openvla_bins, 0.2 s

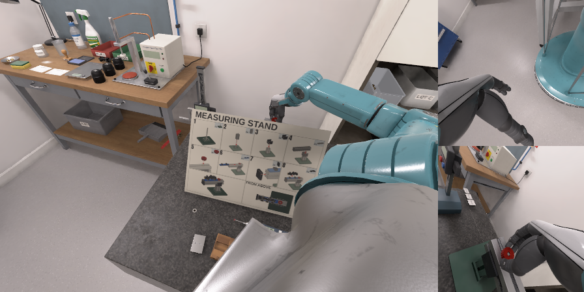R 222 -104 768, 0 71 71, -14 -70 70, 23, tips 15 27 123, 21 66 125, 4 66 125. L -198 874 391, 35 85 40, 66 8 -75, 96, tips 15 12 123, 21 -106 124, 4 -106 125. Base. Head -48 45. Camera 1476, 0 -71 -71

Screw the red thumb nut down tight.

128 128 128 128 173 173 23 129 129 128 128 128 128 128 128 128 128 128 128 128 128 128 255 128 128 128 128 128 128 128 128 128 128 128 128 128 128
